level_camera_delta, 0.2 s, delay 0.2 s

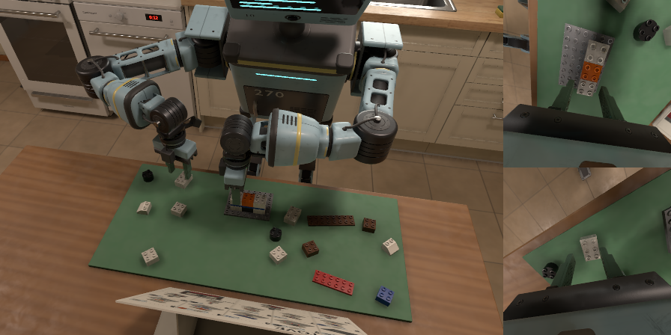R -200 787 735, 0 100 1, 90 0 -44, 47. L -27 766 638, 0 100 0, -14 0 -99, 47. Base. Camera 843, 1 72 69, 100 -1 0

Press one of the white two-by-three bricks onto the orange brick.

R508503498500500500500 L566488485500445499500 B500500500
